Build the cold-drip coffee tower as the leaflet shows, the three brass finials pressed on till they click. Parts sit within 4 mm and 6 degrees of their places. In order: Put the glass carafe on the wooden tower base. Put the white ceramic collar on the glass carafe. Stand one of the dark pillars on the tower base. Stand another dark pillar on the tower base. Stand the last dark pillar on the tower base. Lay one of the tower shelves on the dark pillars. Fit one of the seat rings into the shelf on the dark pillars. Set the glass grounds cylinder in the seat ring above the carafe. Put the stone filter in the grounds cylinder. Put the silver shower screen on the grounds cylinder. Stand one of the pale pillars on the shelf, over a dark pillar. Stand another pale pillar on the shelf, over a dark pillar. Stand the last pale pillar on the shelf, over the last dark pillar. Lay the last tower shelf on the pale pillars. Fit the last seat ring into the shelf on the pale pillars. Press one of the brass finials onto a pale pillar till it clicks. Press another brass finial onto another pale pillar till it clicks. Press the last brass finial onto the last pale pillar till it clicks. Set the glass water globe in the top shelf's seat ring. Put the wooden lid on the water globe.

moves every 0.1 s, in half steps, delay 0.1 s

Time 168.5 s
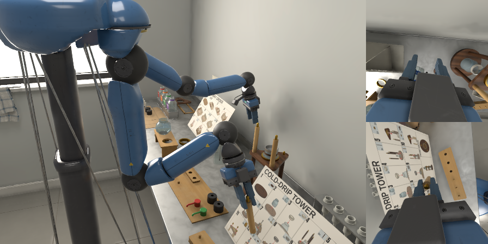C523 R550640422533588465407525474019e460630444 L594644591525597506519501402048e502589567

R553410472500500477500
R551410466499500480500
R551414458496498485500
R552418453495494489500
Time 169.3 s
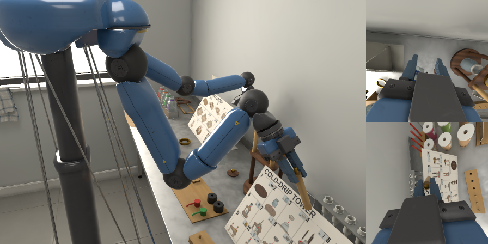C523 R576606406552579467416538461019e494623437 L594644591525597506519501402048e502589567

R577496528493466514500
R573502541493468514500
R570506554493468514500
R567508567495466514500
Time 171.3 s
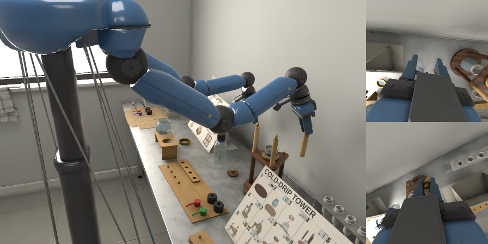C523 R620616499536593503504501400019e529591470 L594644591525597506519501402048e502589567

R480522600498474499500
R479524594499474498500
R482522575501478498500
R486520551501484498500
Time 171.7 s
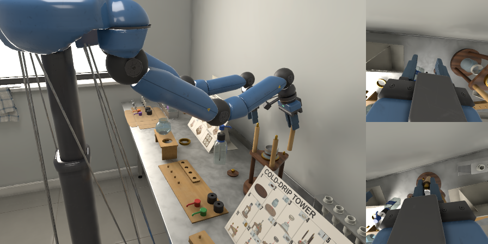C523 R616621521536593509524500403019e527588479 L594644591525597506519501402048e502589567

R492512525
R496502507500498500500
R499498498
hold
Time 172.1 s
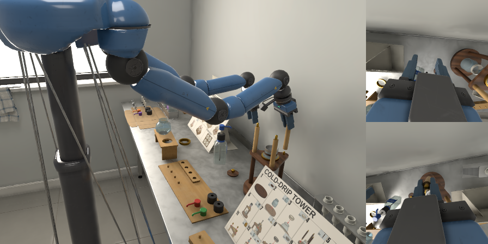C523 R614624526536593511529500404019e526588482 L594644591525597506519501402048e502589567

hold
hold
R498510499
R495520497501500502500
R495522497
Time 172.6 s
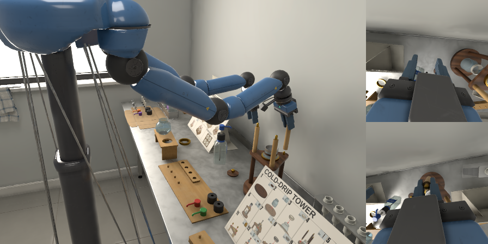C523 R614624526536593511529500404019e525588482 L594644591525597506519501402048e502589567

R499518498
R500518500
R498518501
R498512501
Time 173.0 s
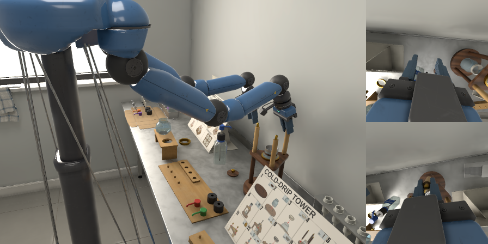C523 R614629525535593511529500404019e525589481 L594644591525597506519501402048e502589567

hold
hold
hold
hold
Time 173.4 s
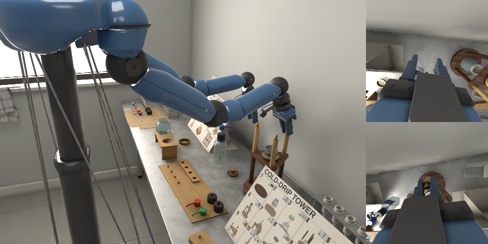C523 R614631525535593511529500404019e525590481 L594644591525597506519501402048e502589567

R500500500500500500516
hold
hold
hold
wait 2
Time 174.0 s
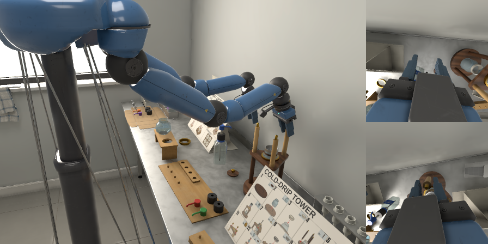C523 R614631526535593511529500404035e525590481 L594644591525597506519501402048e502589567

hold
R500478500 L495494505499494502500
R498454499500500500506 L489488513499486502500
R483442492 L481482523498480501500
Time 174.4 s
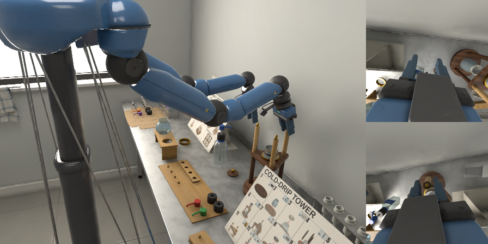C523 R614627526535593511529500404040e525589481 L593643592524597507522501403048e502589567

R466444482 L475478529498474501500
R457464476502502499500 L469474531497470503500
R454490475 L467472531497468503500
R468502481 L468474529499468502500
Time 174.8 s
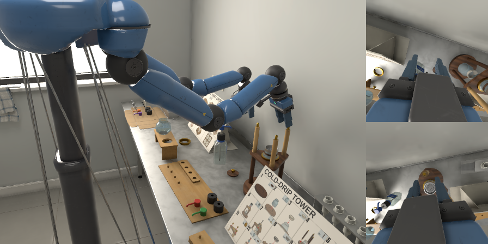C523 R607618522535593512528501404041e522593480 L587638598521597509542499409048e500591569

L468476527499468502500
L468476529499468502500
R501500502 L468476527498470501500
L472480520498476501500
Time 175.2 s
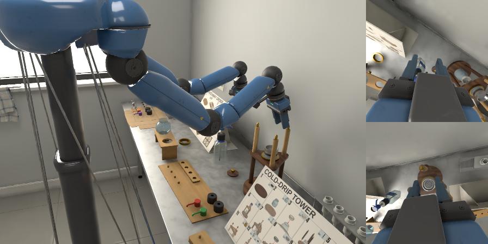C523 R604618520535593512528501404041e520597478 L580632604517598513563499422048e497593571

L479486514499482502500
L489492507
L496496501500498500500
hold
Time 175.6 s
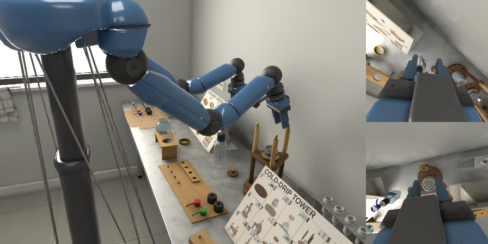C523 R604618520535593512528501404041e520597478 L577630607515598514571499430048e496595572

hold
hold
B500502500
B500506500
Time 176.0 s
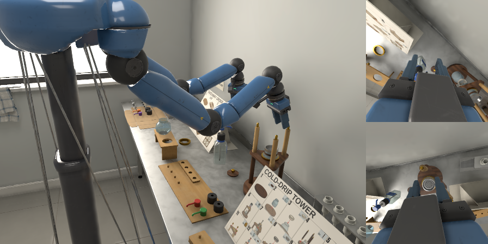C523 R604618520535593512528501404041e520597478 L577630607515598514571499430048e496595572

R498500501 B500510500
B500514500
B500518500
B499522500
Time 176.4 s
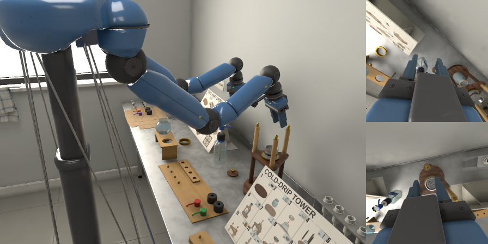C523 R603619524535593512528501404041e519597482 L575630611515598514571499430048e494595576

B499526500
B500529500
B500533500
B499537500
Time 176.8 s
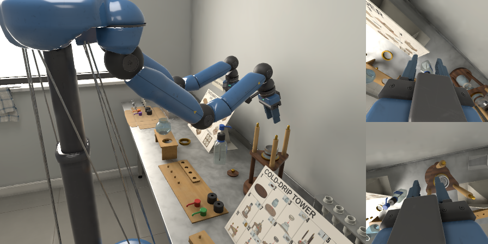C523 R599618536535593512528501404041e515597493 L572630623515598514571499430048e491595587

B499541500
B500544500
B500546500
B499549500
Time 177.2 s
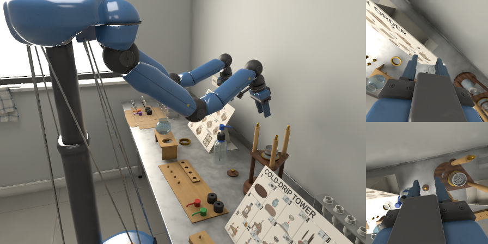C523 R594619554535593512528501404041e510597510 L566630641515598514571499430048e486595604

B499552500
B499554499
B499556499
B499558500
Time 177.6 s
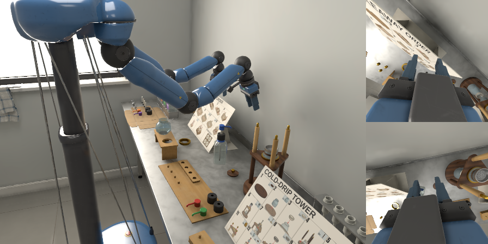C523 R587619576535593512528501404041e503597531 L559630663515598514571499430048e479595626

B500560500
B500561500
B499563500
B499564500
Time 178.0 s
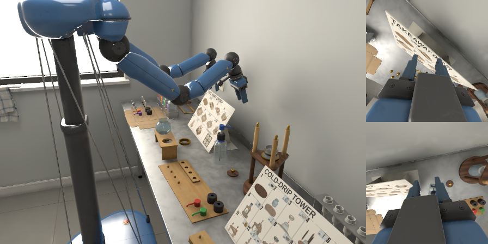C523 R579619602535593511528501404041e495597557 L551630689515598514571499430048e471595651

B499564500
B499564500
B499564500
B499564499
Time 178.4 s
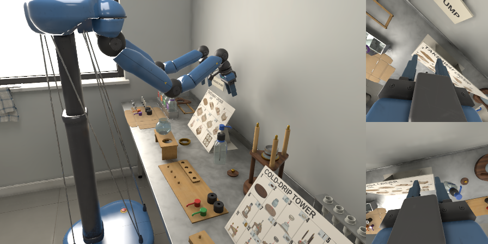C523 R570619630535593511528501404041e487597584 L543630717515598514571499430048e463595679

B499563500
B499563500
B499562500
B499560500
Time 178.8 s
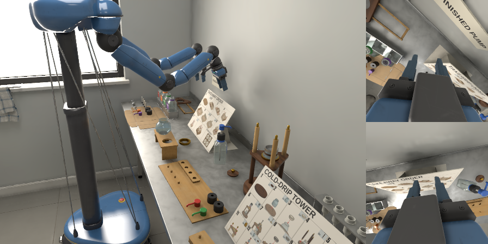C523 R562619657535593511528501404041e478597612 L534630744515598514571499430048e454595706

B499558500
B499557500
B500555499
B500553499
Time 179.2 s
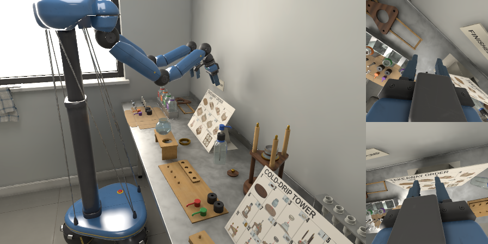C523 R554619681535593511528501404041e471597637 L527630768515598514571499430048e447595731

B499550500
B499547501
B499544500
B499541500
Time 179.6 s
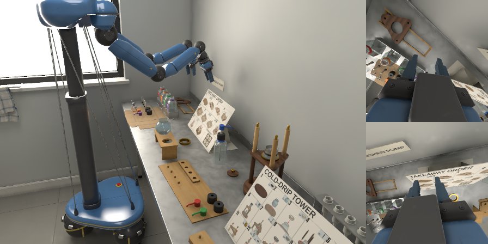C523 R548619703535593511528501404041e464597658 L520630790515598513571498430048e440595753

B499537500
B500534500
B500530499
B500527500
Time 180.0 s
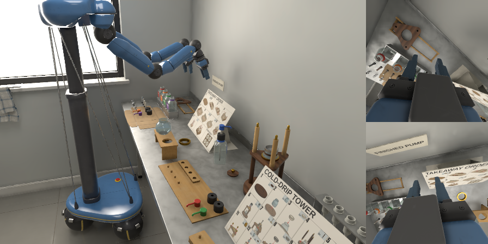C523 R543618718535593511528501404041e459597675 L515630805515598513571498430048e435595769

B500523500
B500519500
B500514500
B500510500
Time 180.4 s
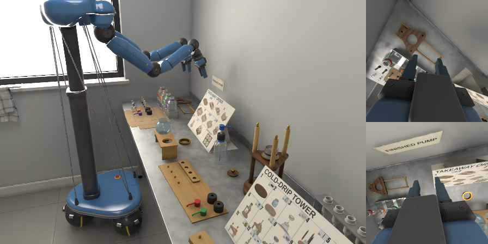C523 R540619727535593511528501404041e456597684 L513630814515598513571498429048e432595779

B500506500
hold
hold
hold
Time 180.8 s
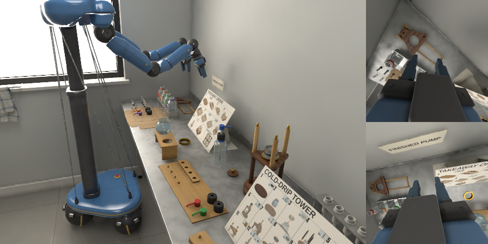C523 R540619729535593511528501404041e455597687 L512630816515598513571499429048e431595782

hold
hold
hold
R498500501
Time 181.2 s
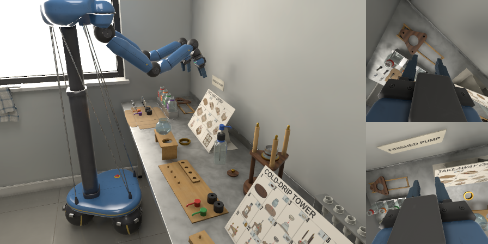C523 R540619729535593511528501404041e455597687 L512630816515598514571499429048e431595782

R500510500e500512500 L500510500e500512500
R499528498e500528500 L499528498e500528500
R499540498e500538500 L499540498e500540500
R502542499e500542500 L500542500e500542500
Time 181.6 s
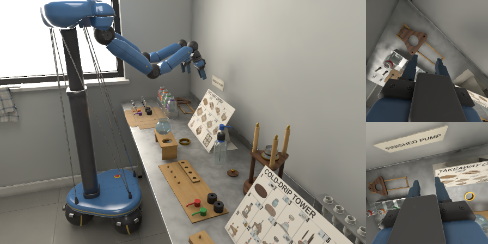C523 R539623729535593511528501404041e455600687 L512634816515598514571499430048e431598782

R501536502e502540501 L500538500e500540500
R500524500e502528501 L500524500e502528499
hold
R498498499
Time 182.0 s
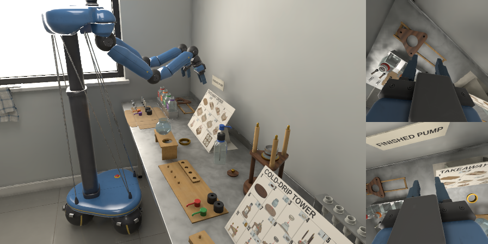C523 R540630729535593511528501404041e455609687 L513641816515598514571499430048e431606782

hold
hold
hold
R490502486500502500500 L493518512500494500500
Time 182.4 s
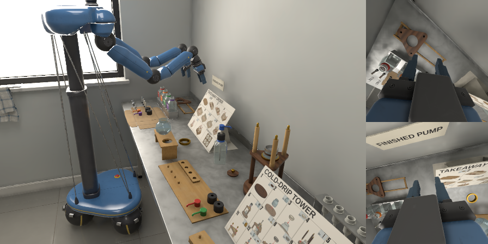C523 R539630729535593511528501404041e455609687 L512641816515598514571499429048e431606782

R475508469501504502500 L483536523500486500500
R461530454499504502500 L473554532500478500500
R452550444499504502500 L464566538500472500500
R449562439499506502500 L459574542500470500500
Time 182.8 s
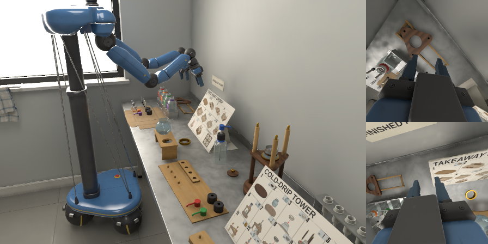C523 R533634721534593510525501403041e451614684 L508650821513598515579499439048e429609783

R447564439499506504500 L459574540500472500500
R444564442499506504500 L456576538501472502500
R441562441499506502500 L455578534501472502500
R439558441499506502500 L454576530502474499500
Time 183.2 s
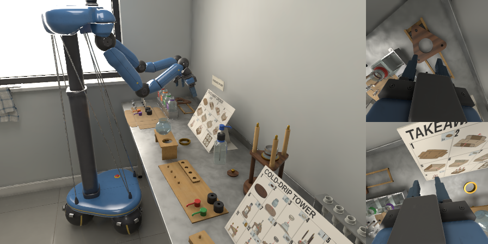C523 R521649708533594508521501402041e438627674 L499667830509598518591500458048e423614785

R437556442499506504500 L453576527502478499500
R435556442499506504500 L456578522502480499500
R434554443499506504500 L465576515502484499500
R432552443499506504500 L475562508500490500500
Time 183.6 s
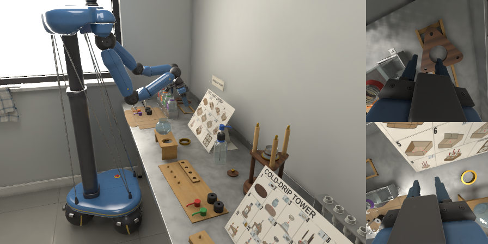C523 R507661695531595506516501401041e423636665 L489685836505598520597500474048e417618786

R430552444497506503500 L486544504
R430550444497508503500 L494522500
R428550446499508504500
R427550449499506504500
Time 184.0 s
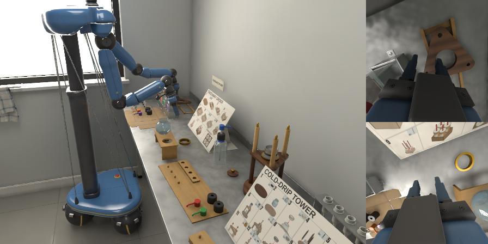C523 R491673683529596503511500401041e405641657 L486693837505598520597500477048e415619786

R429554450499506504500
R434560453499508504500
R442562461499508504500
R461558475
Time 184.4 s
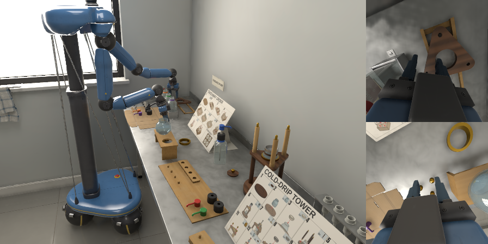C523 R476685672526597502506500400041e386641652 L486693837505598520597500477048e415619786

R478546487499502502500
R490526494
hold
hold
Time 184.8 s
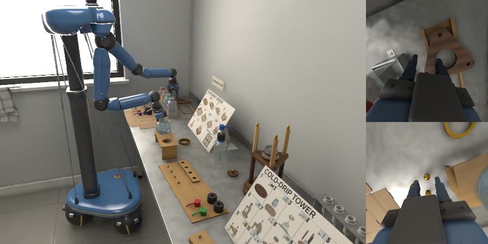C523 R472693670524597501504500400041e380640650 L486693837505598520597500477048e415619786

hold
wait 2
R502498499 L501500498
hold
hold
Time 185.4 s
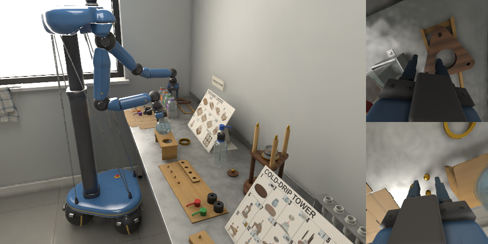C523 R472693670524597501504500400041e380640650 L487693836505598520597500477048e415619786

R499500498
hold
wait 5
L510504499
L521514501500502500500
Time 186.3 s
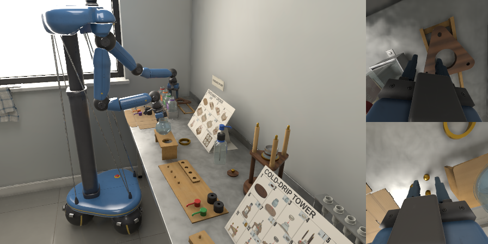C523 R472693669524597501504500400041e380640650 L487694836505598520597500477048e415619786

L521524501
L513532501
L504528501
L500518500
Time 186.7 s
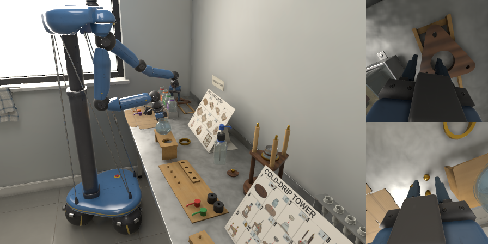C523 R472693669524597501504500400041e380640650 L490699836505598520597500476048e422613789

L498508501
hold
hold
L500500500501500502460
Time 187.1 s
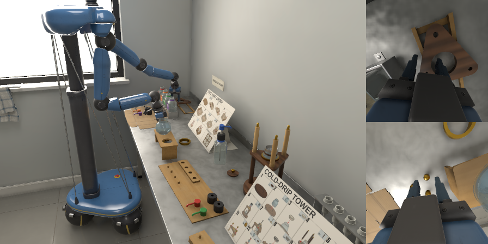C523 R472693669524597501504500400041e380640650 L490701836505598520597500476048e423611790

L500500500501500502460
L500500500500500500460
hold
L500500500500500500467
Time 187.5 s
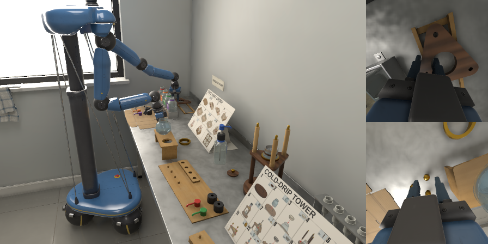C523 R472693669524597501504500400041e380640650 L490701836504598520597500476028e424610790

hold
hold
hold
hold
hold
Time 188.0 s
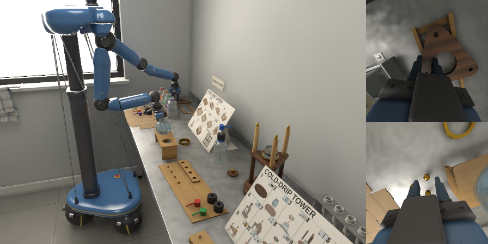C523 R472693669524597501504500400041e380640650 L490701836504598520597501476027e424610790

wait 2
R505500503 L500480500
R512500505 L498462501
R509500504 L498458501502498499500
L498464501502496499500
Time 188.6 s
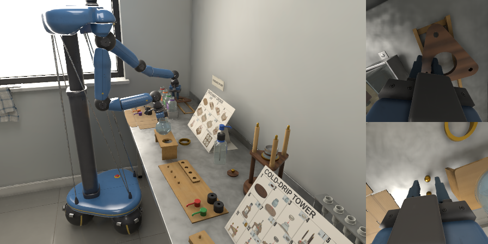C523 R473693670524597501504500400041e381640651 L490696837504598520597501476027e421613789

L498478501
hold
hold
R500498500500502500500
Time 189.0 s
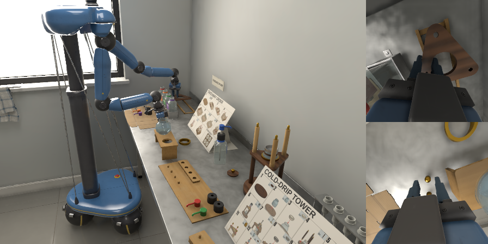C523 R474693670524597501504500400041e382640651 L490692837504598521598501478027e419616787

hold
hold
R498516501
R498532501
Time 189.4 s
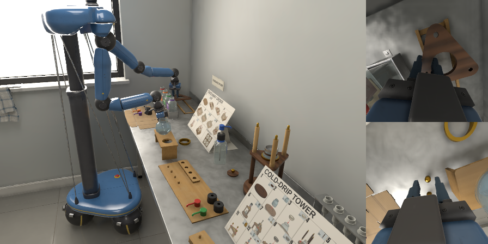C523 R474694670524597501503500400041e382640651 L490692837504598521598501478027e419616787

R500538500
R500538500
R500530500502500499500
R500518500
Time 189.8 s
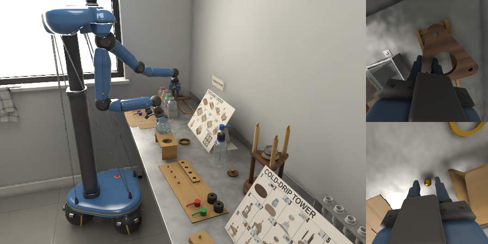C523 R474702670524597501503500400041e382640651 L490692837504598521598501478027e419616787

R499508498
hold
R498502501
R498500501500500500460
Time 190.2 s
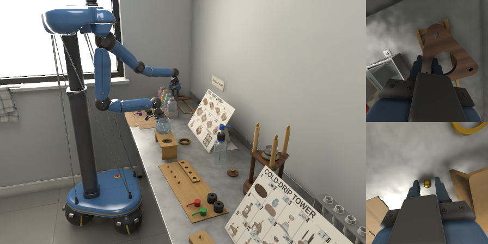C523 R474704670524597501503501400041e382640651 L490692837504598521598501478027e419616787

R500500500
hold
hold
hold
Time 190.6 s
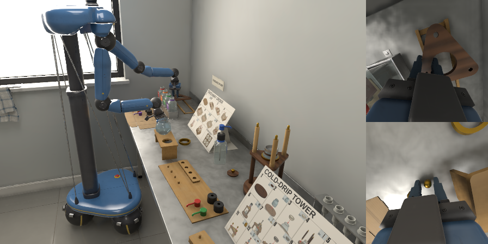C523 R474704670524597501503501400027e382640651 L490692837504598521598501478027e419616787

hold
hold
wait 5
R503478503499498498500 L511482485499508498500
R511456512499496498500 L523464467501516496500
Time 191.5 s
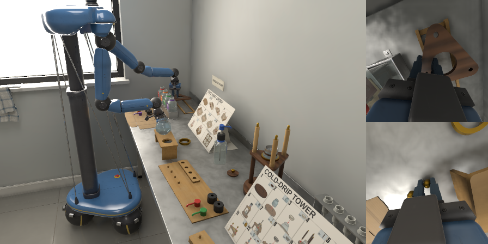C523 R474704670524597501503500400019e382640651 L490692836504598521597501477027e419616787

R526444530500488500500 L531448451501522496500
R542440549501482498500 L538436439501528496500
R546440558501480498500 L541432434501532498500
R546438565501478498500 L541432434501534498500
